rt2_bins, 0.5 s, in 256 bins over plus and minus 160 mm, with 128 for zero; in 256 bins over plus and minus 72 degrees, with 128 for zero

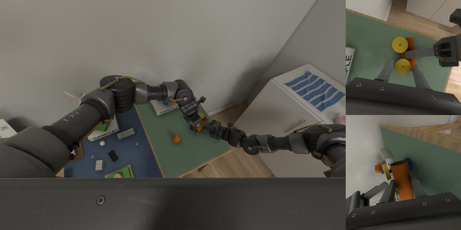R 498 -174 42, 59 68 -43, -28 -33 -90, 40. L 499 -128 88, 14 -30 -94, -88 -47 2, 51. Base. Head 0 58. Camera 119 -1 769, 52 0 -85, 0 -100 0

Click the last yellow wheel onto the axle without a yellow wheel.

0 128 128 128 128 128 128 165 128 127 129 128 128 128 230 128 128 128 128 128
